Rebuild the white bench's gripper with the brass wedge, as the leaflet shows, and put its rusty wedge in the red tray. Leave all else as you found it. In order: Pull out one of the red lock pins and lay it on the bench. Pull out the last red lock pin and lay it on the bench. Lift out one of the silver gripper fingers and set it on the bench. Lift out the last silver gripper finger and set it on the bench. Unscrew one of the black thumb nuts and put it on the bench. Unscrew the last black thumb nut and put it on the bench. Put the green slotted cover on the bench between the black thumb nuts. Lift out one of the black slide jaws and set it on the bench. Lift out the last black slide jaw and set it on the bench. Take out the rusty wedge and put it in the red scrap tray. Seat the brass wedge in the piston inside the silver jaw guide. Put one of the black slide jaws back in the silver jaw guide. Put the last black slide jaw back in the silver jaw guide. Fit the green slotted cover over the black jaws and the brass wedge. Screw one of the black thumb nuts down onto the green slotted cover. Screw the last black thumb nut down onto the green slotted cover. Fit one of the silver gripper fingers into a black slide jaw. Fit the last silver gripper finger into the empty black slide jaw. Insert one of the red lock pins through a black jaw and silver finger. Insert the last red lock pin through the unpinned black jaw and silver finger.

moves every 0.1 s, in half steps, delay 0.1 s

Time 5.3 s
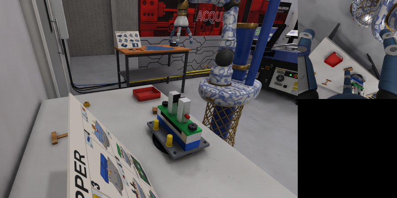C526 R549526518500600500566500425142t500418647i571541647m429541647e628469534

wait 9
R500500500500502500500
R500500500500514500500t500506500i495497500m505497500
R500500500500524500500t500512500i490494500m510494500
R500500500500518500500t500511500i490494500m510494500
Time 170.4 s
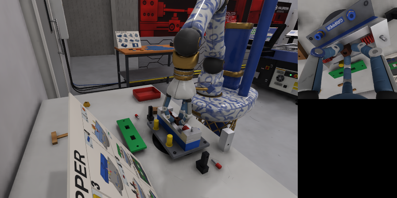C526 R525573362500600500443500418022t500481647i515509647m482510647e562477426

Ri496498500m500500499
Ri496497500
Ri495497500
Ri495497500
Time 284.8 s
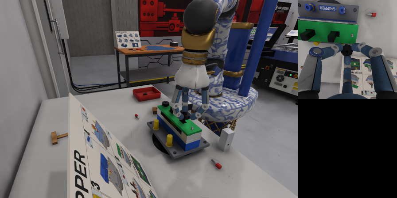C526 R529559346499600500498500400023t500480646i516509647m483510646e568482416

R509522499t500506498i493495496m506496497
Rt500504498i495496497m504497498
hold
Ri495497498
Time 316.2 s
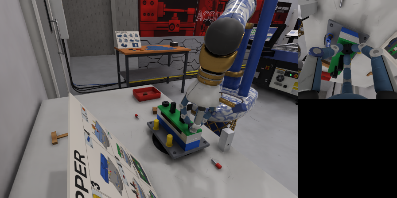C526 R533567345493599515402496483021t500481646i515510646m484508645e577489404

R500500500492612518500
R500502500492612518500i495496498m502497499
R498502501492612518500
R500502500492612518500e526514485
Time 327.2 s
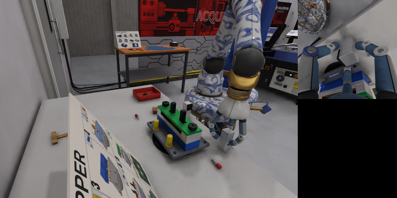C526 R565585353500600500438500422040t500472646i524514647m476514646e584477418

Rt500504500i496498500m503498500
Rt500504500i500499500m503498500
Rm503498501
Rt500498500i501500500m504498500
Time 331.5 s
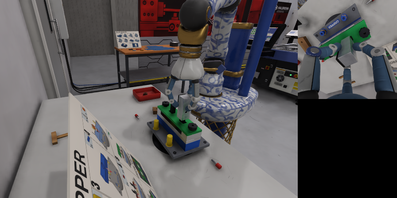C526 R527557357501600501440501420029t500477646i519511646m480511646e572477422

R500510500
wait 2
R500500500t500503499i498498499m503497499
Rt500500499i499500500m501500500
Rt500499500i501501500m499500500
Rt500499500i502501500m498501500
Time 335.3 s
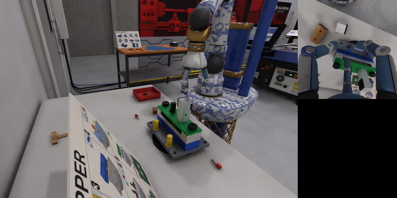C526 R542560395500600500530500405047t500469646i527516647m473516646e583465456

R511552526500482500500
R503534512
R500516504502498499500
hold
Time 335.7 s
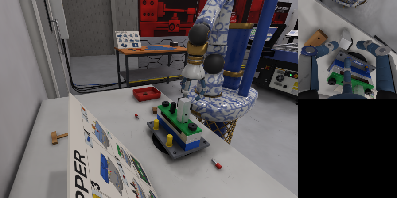C526 R544571401500600500544500410047t500469646i527516647m473516646e583465457

hold
hold
R500510500500498500500
R497522499
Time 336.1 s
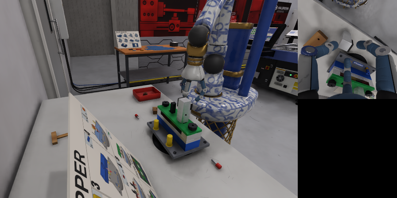C526 R544572401500600500544500410047t500469646i527516647m473516646e583465456

R497530499500498500500
R500532500
R500536500
R500538500
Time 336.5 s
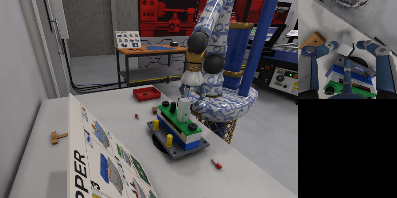C526 R544579401500600501545500411047t500469646i527516647m473516646e581465452

R500532500
R501524502
R499512503
hold
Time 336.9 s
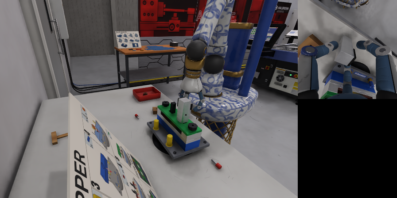C526 R544585401500600501545501411047t500469646i527516647m473516646e579466448

R500500500
Rt500502500i498499500m502499500
Rt500504500i496498500m504498500
Ri496498500
Rt500504500i496498500m504498500
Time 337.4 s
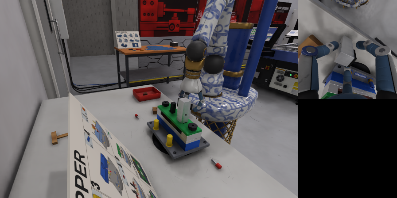C526 R544585401500600500545500411043t500471646i526515647m474515646e579466447

Rt500504500i496497500m504498500
Rt500499500i496497500m504498500
Ri496497500m504498500
Ri495498500m504498500
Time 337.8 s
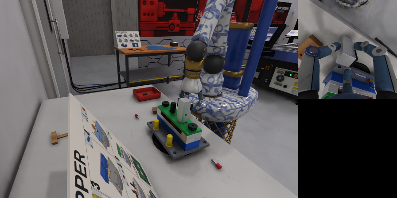C526 R544585401500600500545500411034t500474646i521512647m479512646e579466447

Ri499500500m500499500
Rt500504499i495498497m504497498
Rt500507498i491496495m508496496
hold
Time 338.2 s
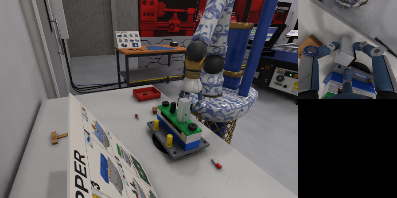C526 R544585401500600500545500411033t500472646i520511647m480511647e579466447

Ri493496497
hold
hold
R500488500
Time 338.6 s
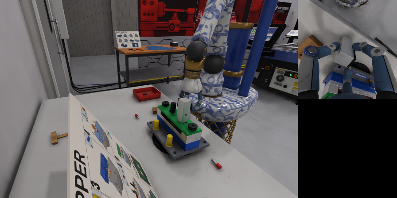C526 R544585401500600500545500411031t500473646i519510646m480511646e579466447

R499472498
R496454493
R490436487
R484420477
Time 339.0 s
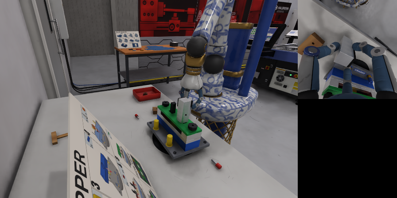C526 R543580400500600500545500411031t500473646i519510646m481511646e580465451

R480410470500502500500
R478406466
R476406466500502500500
R473406460
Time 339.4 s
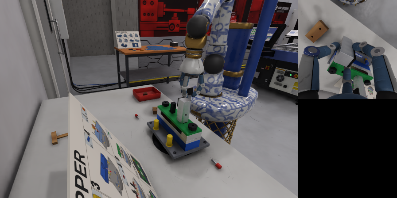C526 R539559394500600500544500410031t500473646i519510646m481511646e582465455

R467414454500502500500
R458440439
R448470426500504500500
R445492421e465526412
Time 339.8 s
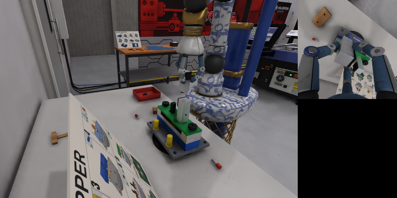C526 R533544385500600500544500410031t500473646i519510646m481511646e580466449

R448504426500504500500
R466516448
R480524473t500506498i492497497
R492518491
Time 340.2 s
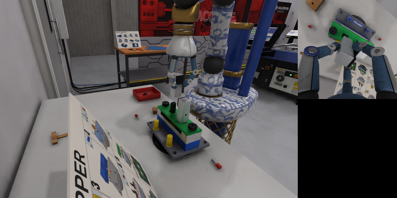C526 R523545370500600501541501409031t500473646i519510646m481511646e573471433

hold
R500500500498500501500
hold
R501500502
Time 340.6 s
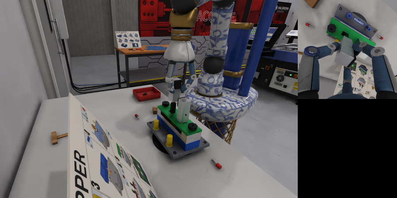C526 R522547369500600500541500409031t500474646i519510646m481511646e572472432

R501504502503500501500
R501510502505500501500
R501516502504500502500
R501522502
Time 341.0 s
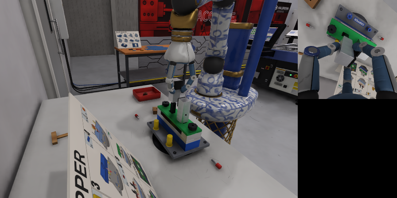C526 R522548369499600502541502409031t500474646i519510646m481511646e572472431

R499526503
R498528501
R500530500
R500530500
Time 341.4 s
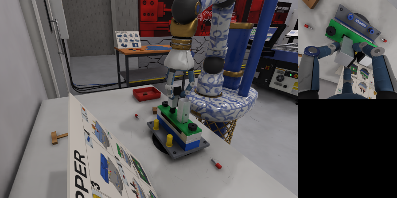C526 R522554369499600502541503409031t500474646i519511646m481511646e572473430

R500526500
R500520500
R501510502
hold
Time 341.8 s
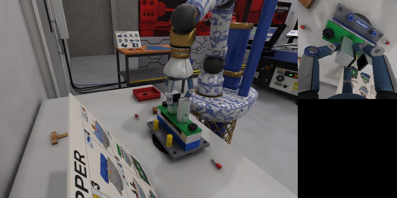C526 R522559369499600502541503409031t500474646i519511646m481511646e571473429

hold
Rt500503499i496498499m504498499
Rt500499500i500499500m501500500
Ri501500500m499500500
Rt500498500i501501500m499501500
Rt500498500i502501500m498501500
Rt500497500i503502500m498501500
Ri503502500m497502500
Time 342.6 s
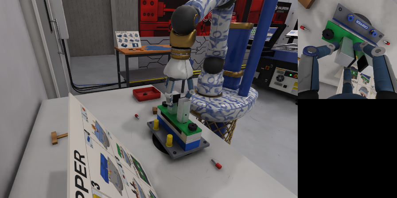C526 R522560370499600502541503409035t500472646i520512646m478512646e571473429

Ri505503500m496503500
Ri505503500m496502500
Rm497502500
hold
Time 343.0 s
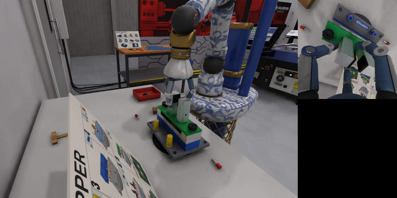C526 R522560370499600502541503409044t500469646i526515646m474515646e571473429

Rt500499501
R500494500
R500484500
R500474500
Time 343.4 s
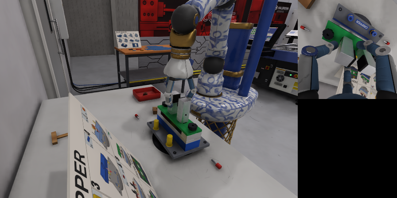C526 R522559370499600502541503409047t500469647i527516646m473516647e571473429

R500464500
R500458500
R500454500
R500454500
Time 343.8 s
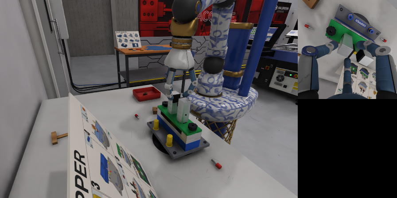C526 R522551370498600502541503409047t500468647i527516646m473516646e572472431

R499454498
R500458500
R500468500
R500478500
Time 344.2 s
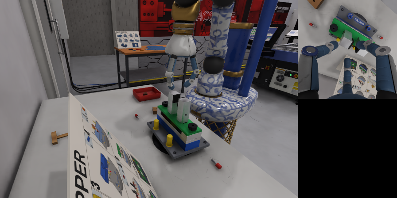C526 R522542370498600502541503409047t500468647i527516646m473516646e572472432

hold
hold
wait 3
Rt500493502i506504502m494504502
Rt500476504i520512504m479512504
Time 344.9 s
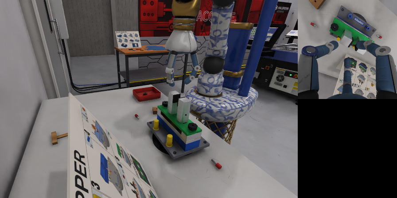C526 R522540369499600502541503409047t500468647i527516646m473516647e572472432

Rt500463502i534520502m466520502
Rt500460498i536521498m464521498
Rt500473496i525514496m475514496
Rt500486496
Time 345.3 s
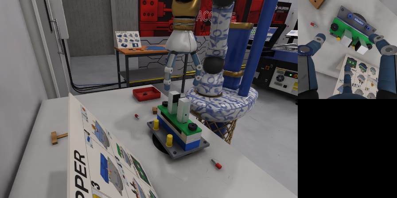C526 R522540369499600502541503409131t500426649i563537649m437537649e572472432

Rt500495498
Ri502501499
hold
R497500502t500506501i498499500m502499500
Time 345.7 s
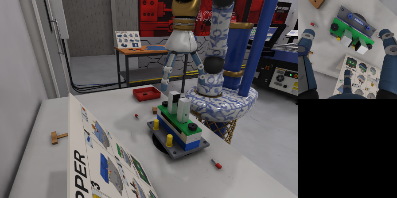C526 R522540369499600502541503409142t500418646i570541647m430541647e572472432

R485500513t500514500i493496500m507496500
R471498526i490494500m510495500
R459498537t500509499i490494499m509495499
R455500542t500506500i491495500m509495499
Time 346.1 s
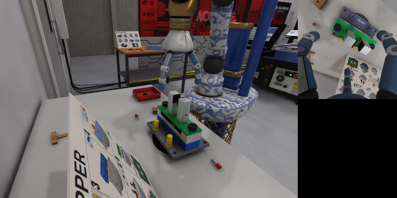C526 R519540372499600502541503409129t500430647i564537647m436537647e571471433

R453500543i490494500m509495499
R453498543499500498500t500504500i489494500m510494500
R453500543t500505500i490494500m511494500
R455502542t500507500i490494500m511493500
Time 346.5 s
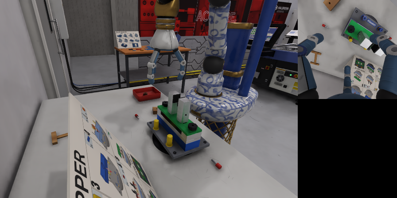C526 R510540381499600502541502409106t500436647i551530647m448530646e569471435

R459516537t500508500i490494499m510494500
R463532533t500508500i490494496m510494496
R469544530t500509500i490494492m510494492
R475550524498500501500t500509500i489494487m511494488e491504492
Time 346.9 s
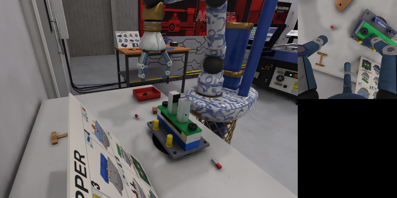C526 R501543389500600501541501409080t500445647i539522645m461523646e565472436

R479554519t500509498i490494490m511494490
R480556518t500511493i490494494m510494494
R480556518t500512489i491495498m509495497
R482556517t500512488i495497499m505497499
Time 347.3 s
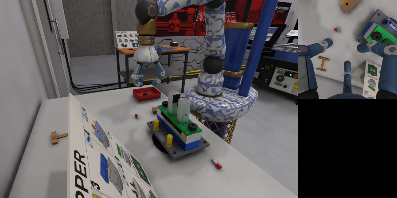C526 R495556394500600501541501409048t500460642i524514633m476514633e562474434

R482556517t500511493i496498500m504498500
R482558517t500508497
R482558517t500506499
R482556517t500505500
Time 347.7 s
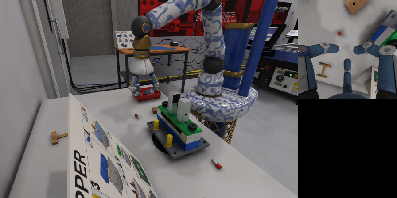C526 R492567397500600501541501409033t500472633i520511633m480512633e558476432

R482556517t500496501m501499499
R482556517t500503500m500499500
R484556516
R486556515
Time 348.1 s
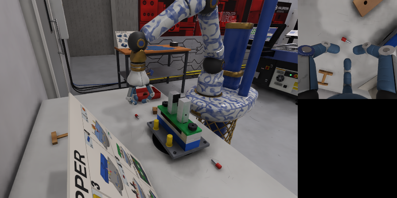C526 R488579400500600501542501409031t500474634i519511633m481511632e553479430

R490552510
R494542506m500501500
R497524502
hold
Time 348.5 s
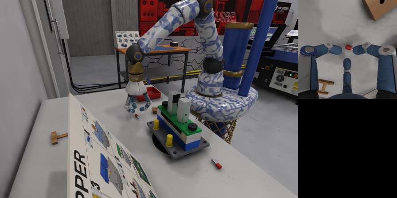C526 R485590402500600501541501409028t500478633i519511633m481511633e548483428

hold
hold
R502504499
R501510497499498498500
R501520497
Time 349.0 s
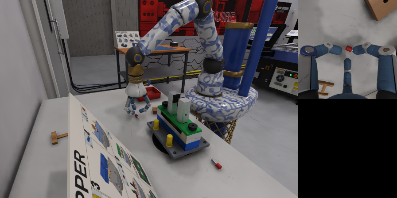C526 R485592402499600501541501409028t500478633i519511633m481511633e548483428

R499524498
R500524500e496510489
R501520502
R500512500
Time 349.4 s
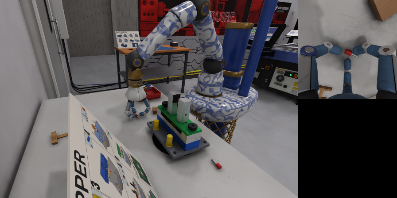C526 R485596402500600500542500409028t500478633i519511633m481511633e546485426

hold
hold
Rt500503500i498499500m502498500
Rt500505500i496497500m504497500
Ri496497500m504497500
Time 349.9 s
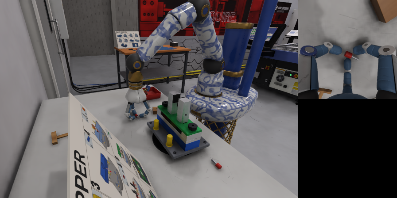C526 R485598402500600500542500409027t500479633i519511633m481511633e545486426

Rt500504500i496497500m505497500
Rt500504500i495498500m505498500
Rt500504500i495498500m505498500
Rt500504500i499500500m501500500
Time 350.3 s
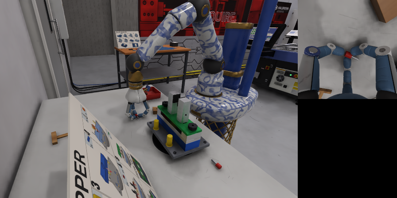C526 R485598402500600500542500409015t500485633i514507633m487508633e545486426

Rt500504499
Rt500500499i498499498m502499498
Rt500501498i494497496m506497496
Rm506497497
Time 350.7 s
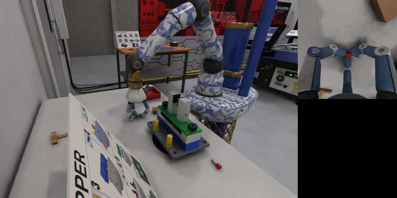C526 R485598402500600500542500409012t500488632i513507633m487507633e545486426

Rt500502499i495498498m505498498
hold
hold
R500494500
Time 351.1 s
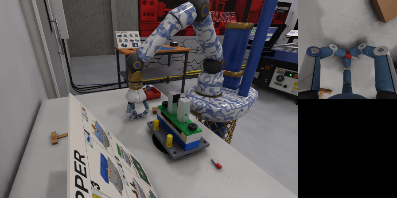C526 R485598402500600500542500409010t500488632i513506633m488506633e545486426

R500488500
R500484500
R502482499m505498497
R507462496
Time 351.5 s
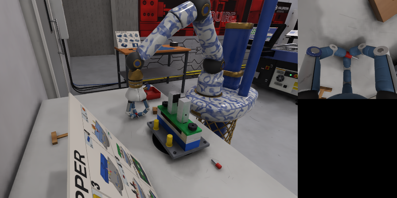C526 R485596402500600500542500409010t500488632i513506633m488506633e546485426

R516440491
R528418484498500501500
R537408476
R544406472499502498500
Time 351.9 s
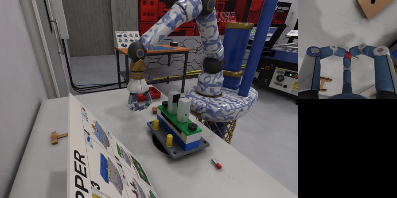C526 R489584400500600500542500409010t500488632i513506633m488506633e552480429

R549412469498502497500
R561430462
R573450454496500498500
R581474449495500496500
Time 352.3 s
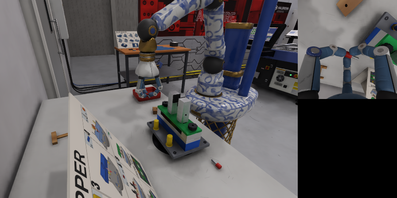C526 R501565392500600498541498409010t500488632i513506633m488506633e565472436

R578494451
R554514466
R528524481499502498500
R510520494
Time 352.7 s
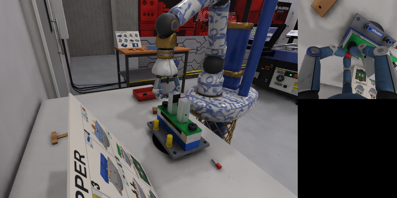C526 R515564384501600496541496409010t500488632i513506633m488506633e569471437

hold
hold
hold
R501500495499496498500
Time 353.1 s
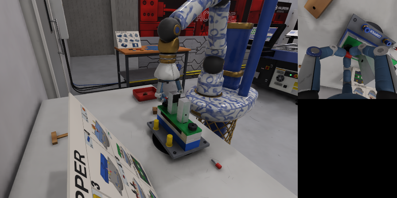C526 R516567383502600496540495409010t500488632i513506633m488506633e569471436

R502498487
R504498486497498499500
R505500488
R505500488
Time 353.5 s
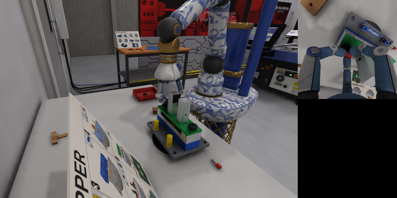C526 R517567381503600494542494410010t500488632i513506633m488506633e569471435

R505500488
hold
hold
hold
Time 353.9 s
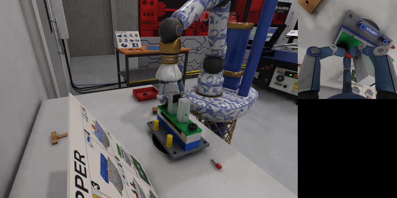C526 R517567379503600494542494410010t500488632i513506633m488506633e569471435

R503500494
R505500488
R505500488
R504498491t500501500i494499497m505499497
hold
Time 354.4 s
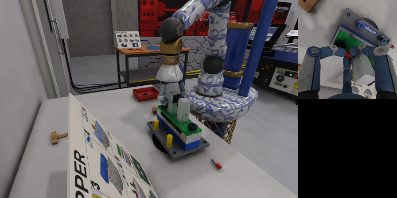C526 R518567377503600494542494410010t500488632i513506633m488506633e569472434

R501500497
hold
hold
Ri496499497m504499498
